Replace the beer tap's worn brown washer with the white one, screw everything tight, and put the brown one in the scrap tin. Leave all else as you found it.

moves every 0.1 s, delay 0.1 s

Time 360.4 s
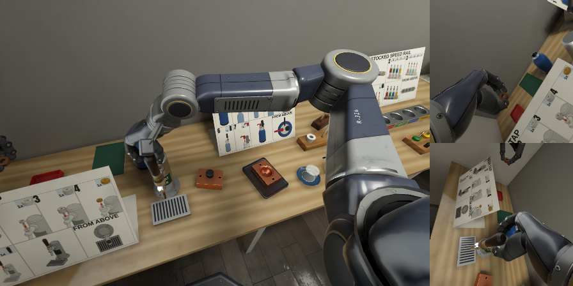C549 R456603326501600500401501515038t515520625i524573626m506573626r490540566l478539559e559551331 L379589313479594527489525404014t515469624i524440625m506440625r490457556l478458551e387607228 E483549

R501500499500459501500
R501499499500454500500e473523504 Le499498501
R501500499500448500500
R500500499500445500500e451508500
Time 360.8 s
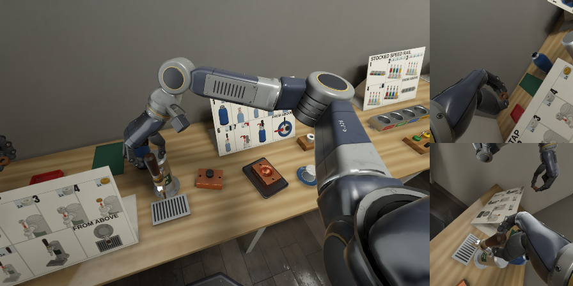C549 R456603326501600500416500445038t515520625i524573626m506573626r490540566l478539559e548564333 L379588313479594527489525404014t515469624i524440625m506440625r490457556l478458551e387607228 E483549

R501500498500445500500t500504500i500497500m500497500
R501499498500451500500t500506500i500489500m500494500e449494493
R501499499500461500500t500506500i500494500
R502499500501477499500t500506500i500494500m500494500
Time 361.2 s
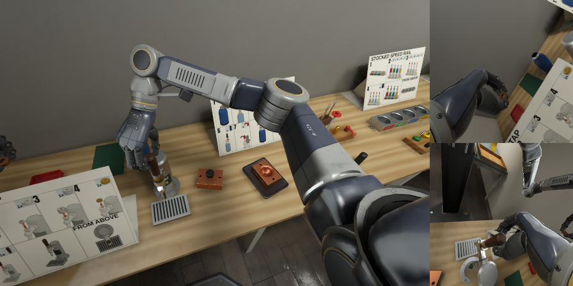C549 R456603326500600499470499405032t515523625i524569626m506570626r490540566l478539559e532564331 L379589313479594527489525404014t515469624i524440625m506440625r490457556l478458551e387607228 E483549

R502499499501491499500t500504499i500497499m500498499
Rt501517495i499490497m500493497r500500498l501500499
R502500500501500500500t502527491i498486496m499489495r500500497l501500497
R502499500501509500500
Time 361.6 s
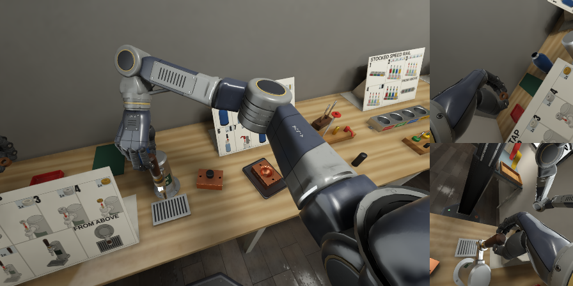C549 R456604326500600499491499400025t516526625i524565625m507566625r490540565l479539559e525563330 L379589313479594527489525404014t515469624i524440625m506440625r489457556l478458551e387607228 E483549

R502499499501521500500i498486496m499488496r500500497l501500497e520502506
R502499499501533500500t502527491i498485495m500487495r500500497
R502499500500543500500t502525492i498486496m500489496r500500497l500500498e545504506
R501499500500550501500t504529490i497485495m500487495r500500497l500500498
